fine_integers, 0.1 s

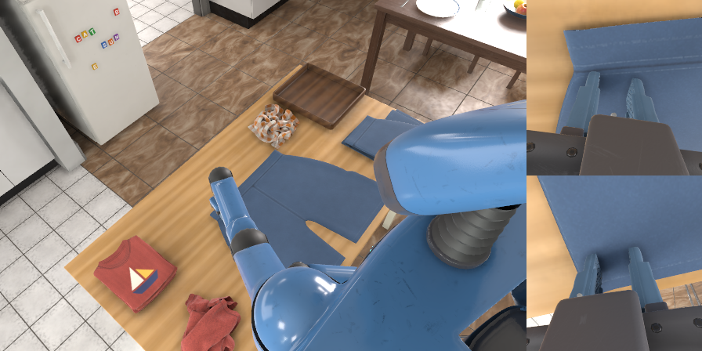R 254 67 17, 0 -1 -100, 23 -97 1, 32. L 652 85 20, 0 0 -100, 6 -100 0, 31. Base. Camera -35 335 1213, 52 -30 -80, -54 -84 -2
25379,6674,1731,31147,3567,-30,3161,65165,8539,2011,31356,904,-31,3136,0,0,0

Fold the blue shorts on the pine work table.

25453,6319,1704,31145,3572,-19,2461,65240,8184,1976,31356,904,-34,2536,2,8,1
